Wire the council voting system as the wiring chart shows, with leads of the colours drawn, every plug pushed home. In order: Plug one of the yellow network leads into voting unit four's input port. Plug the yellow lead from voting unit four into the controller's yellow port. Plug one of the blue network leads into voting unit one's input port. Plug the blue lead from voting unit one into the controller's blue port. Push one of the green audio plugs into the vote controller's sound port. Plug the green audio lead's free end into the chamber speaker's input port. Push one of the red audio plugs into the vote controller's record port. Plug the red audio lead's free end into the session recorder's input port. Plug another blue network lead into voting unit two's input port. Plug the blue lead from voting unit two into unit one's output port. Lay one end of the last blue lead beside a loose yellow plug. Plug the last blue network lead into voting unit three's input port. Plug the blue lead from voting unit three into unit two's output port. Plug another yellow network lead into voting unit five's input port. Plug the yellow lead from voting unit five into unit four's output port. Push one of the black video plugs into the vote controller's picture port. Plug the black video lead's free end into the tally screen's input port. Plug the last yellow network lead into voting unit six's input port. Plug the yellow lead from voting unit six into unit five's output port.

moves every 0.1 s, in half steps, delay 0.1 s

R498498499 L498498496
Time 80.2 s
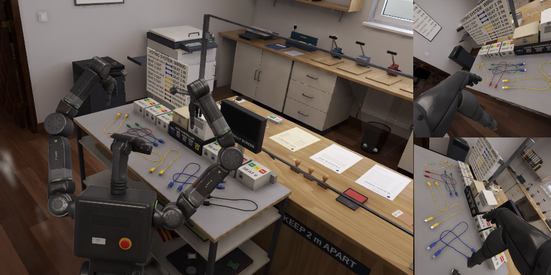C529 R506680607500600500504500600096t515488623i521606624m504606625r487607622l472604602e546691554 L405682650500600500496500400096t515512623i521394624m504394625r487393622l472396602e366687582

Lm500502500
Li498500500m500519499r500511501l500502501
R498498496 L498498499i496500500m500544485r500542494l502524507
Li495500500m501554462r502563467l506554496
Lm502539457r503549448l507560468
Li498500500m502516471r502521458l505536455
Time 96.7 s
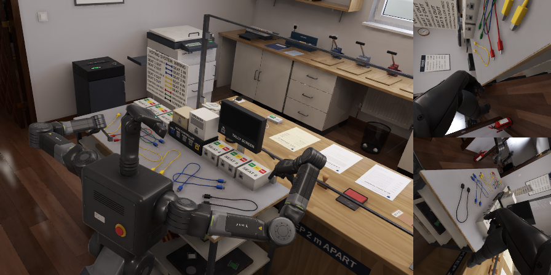C529 R607715542520594528419500559072t515488623i515606624m506544574r490540566l478539559e584710464 L379749685434569528462500408017t515476624i515431625m506457575r490460566l479461560e350702590

B500488442
B500490450
B500492461
B500494473
B500497485
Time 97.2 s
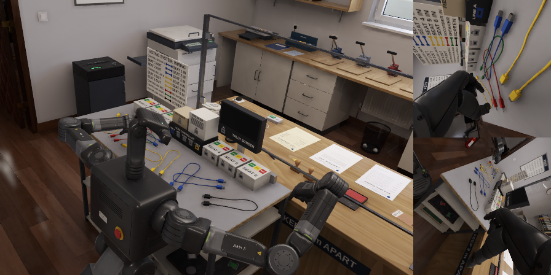C529 R617715512524594524430500571072t515488623i515606624m506544574r490540566l478539559e581710439 L415749691439569538447500415017t515476624i515431625m506457575r490460566l479461560e371702603

hold
hold
hold
hold
hold
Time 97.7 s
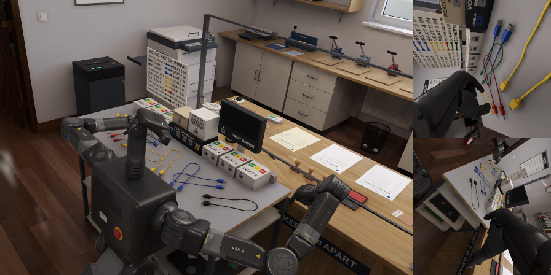C529 R617715511525594524431500572072t515488623i515606624m506544574r490540566l478539559e580710438 L416750692440569539446500416017t515476624i515431625m506457575r490460566l479461560e372702604

L507512497
L513528499502500501500
L519544501502500504500
L523552502502498504500
L519550501500498503500
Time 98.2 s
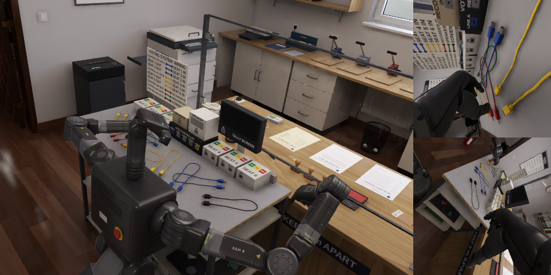C529 R617715511525594524431500572072t515488623i515606624m506544574r490540566l478539559e580710438 L420759692438568539447500415017t515476624i515431625m506457575r490460566l479461560e376701607

L513544499
L506530499
L501518498
hold
hold
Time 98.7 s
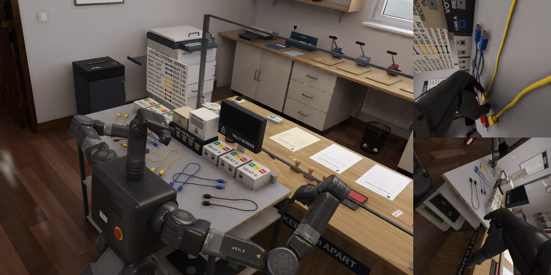C529 R617715511525594524431500572072t515488623i515606624m506544574r490540566l478539559e580710438 L422765692437568539447500415017t515476624i515431625m506457575r490460566l479461560e380702609

L498498499
hold
L498498499502500501500
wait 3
Lt500496500i500503500
hold
